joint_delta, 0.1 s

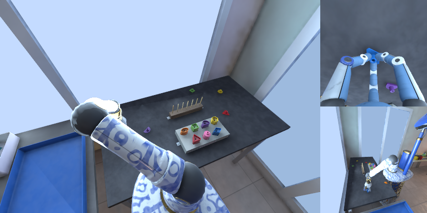R joints -43 57 -38 98 50 44 54, 527 128 27, 0 0 -100, 26 -97 0, 11, tips 0 -14 145, 11 6 145, -12 7 146. Torso joints 580. Base. Camera 10 116 801, 59 -30 -75, -45 -89 0

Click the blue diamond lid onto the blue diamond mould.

R507471495538495491474489t500511494i487492492m514492491
